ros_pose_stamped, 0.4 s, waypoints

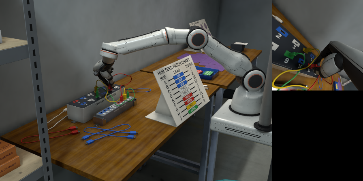R 748 270 999, -7 -48 -87, 97 -23 4, 1, tips 18 46 177, 26 72 176, 9 64 89, -15 61 79, -31 59 72. Base. Camera -224 1517 1560, 50 -79 -36, -84 -54 1
pose: {position: {x: 0.7481, y: 0.2705, z: 0.9990}, orientation: {x: 0.762, y: 0.596, z: -0.184, w: 0.173}}
gripper: {position: 0.0008}
thumb: {thumb_x: 0.0180, thumb_y: 0.0458, thumb_z: 0.1771}
index: {index_x: 0.0255, index_y: 0.0718, index_z: 0.1756}
middle: {middle_x: 0.0095, middle_y: 0.0641, middle_z: 0.0895}
ring: {ring_x: -0.0146, ring_y: 0.0614, ring_z: 0.0791}
little: {little_x: -0.0312, little_y: 0.0592, little_z: 0.0722}
base: {forward: 0.0000, left: 0.0000, turn_left: 0.000}

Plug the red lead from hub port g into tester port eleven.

pose: {position: {x: 0.7480, y: 0.2662, z: 0.9965}, orientation: {x: 0.758, y: 0.591, z: -0.200, w: 0.192}}
gripper: {position: 0.0000}
thumb: {thumb_x: 0.0240, thumb_y: 0.0628, thumb_z: 0.1728}
index: {index_x: 0.0269, index_y: 0.0585, index_z: 0.1690}
ring: {ring_x: -0.0149, ring_y: 0.0619, ring_z: 0.0786}
little: {little_x: -0.0300, little_y: 0.0582, little_z: 0.0729}
